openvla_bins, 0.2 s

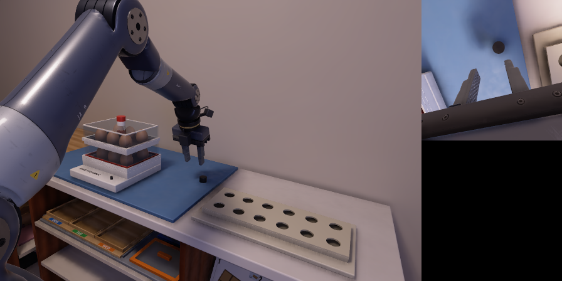R -54 62 896, 8 86 51, 88 18 -44, 43. Base. Camera 426, 6 -95 -29

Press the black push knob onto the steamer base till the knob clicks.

145 144 142 132 129 125 100 128 128 128
